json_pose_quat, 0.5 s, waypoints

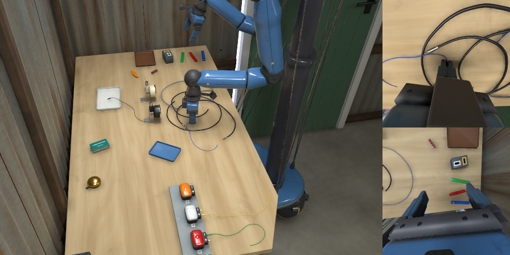R 435 -185 194, 34 3 -94, 54 -82 17, 94. L 290 268 12, 0 0 -100, 21 -98 0, 4. Base. Camera -36 1512 1081, 20 -73 -65, -96 -27 1
{"right": {"position": [0.435, -0.185, 0.194], "rotation": [0.038, 0.940, 0.295, 0.169], "gripper": 0.094}, "left": {"position": [0.290, 0.268, 0.012], "rotation": [0.000, 0.994, 0.108, 0.000], "gripper": 0.004}, "base": [0.000, 0.000, 0.000]}

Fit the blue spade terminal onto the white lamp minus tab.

{"left": {"position": [0.290, 0.270, 0.068], "rotation": [-0.002, 0.993, 0.117, 0.002], "gripper": 0.000}}
